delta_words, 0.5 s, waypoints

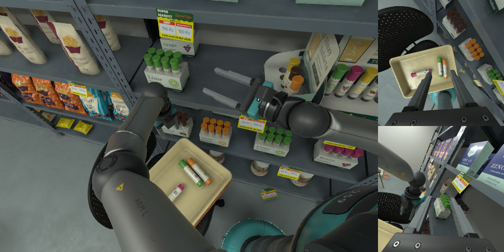R 17 396 370, -77 11 63, 55 -39 74, 47. L -143 647 383, -1 100 9, 77 -5 64, 47. Camera 1600, -10 85 52, 99 11 0

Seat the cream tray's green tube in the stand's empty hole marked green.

R left 96 up 71 away 48 tipnear 23 cw 8 tipleft 8 L right 1 away 1 tipaway 0
